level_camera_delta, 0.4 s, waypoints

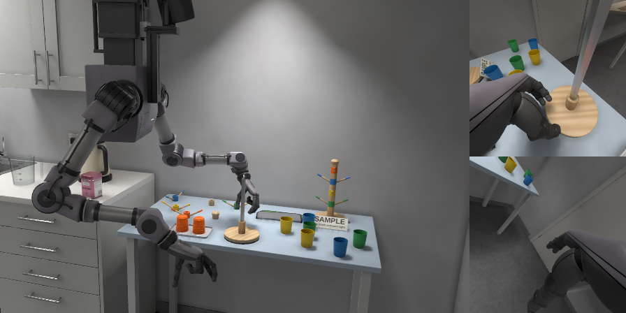R -104 653 1166, 16 97 -18, 98 -13 17, 96, tips 15 -12 123, 26 105 124, 5 106 125, -11 40 66, -27 37 59. L 64 660 1837, -33 89 -32, -89 -18 42, 48, tips 15 -15 125, 23 -78 125, 5 -79 125, -11 -40 66, -27 -38 59. Base. Camera 1568, 1 22 98, 100 -3 0

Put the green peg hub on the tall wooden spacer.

R500500500500500500500t500500500i500500500r500499500l500500500 L482486562516450520501t500500500i500500500m500500500r500500499l500500500 B500500500
